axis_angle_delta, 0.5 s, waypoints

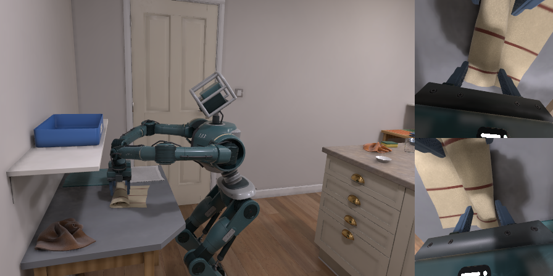R 526 -79 812, 1 7 -100, 99 -10 0, 50. L 532 36 812, 0 -5 -100, -99 10 0, 67. Base. Camera 565 1397 1426, -32 -92 -24, -95 32 4

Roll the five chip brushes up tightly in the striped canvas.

right position: -3.6 -0.2 0.0; rotation: -0.54 -0.48 -0.69 4.1; gripper: 4.3
left position: -3.1 0.4 0.0; rotation: 0.19 -0.87 -0.46 6.0; gripper: 4.0
base: 0.0 0.0 0.0
